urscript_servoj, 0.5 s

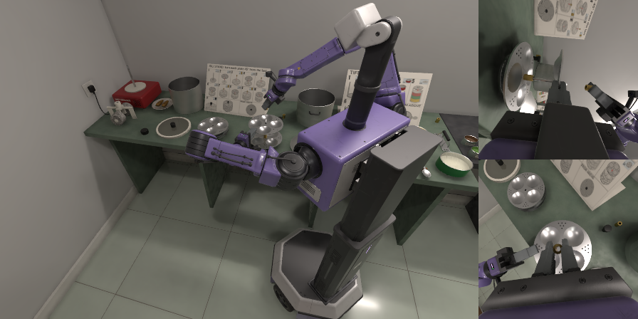R joints 152 8 39 109 107 41 52, 535 -28 236, 52 11 -85, 22 -98 0, 17. L joints 107 41 32 108 -108 56 77, 526 59 125, 46 -89 0, 0 0 100, 3. Torso joints 697. Base. Camera -289 617 871, 63 -36 -69, -54 -84 -6
servoj([2.6480, 0.1398, 0.6855, 1.8963, 1.8617, 0.7081, 0.9063]) # right
rq_move(209) # right
servoj([1.8627, 0.7206, 0.5628, 1.8890, -1.8913, 0.9749, 1.3354]) # left
rq_move(248) # left
set_torso([0.697])
set_base([0.000, 0.000, 0.0000])

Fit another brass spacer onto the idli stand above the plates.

servoj([2.5861, 0.0455, 0.6075, 1.9291, 1.7602, 0.5451, 1.1291]) # right
rq_move(255) # right
servoj([1.6577, 0.6461, 0.5936, 1.7324, -1.9512, 1.0827, 1.2720]) # left
rq_move(255) # left
set_base([0.000, 0.000, -0.0001])
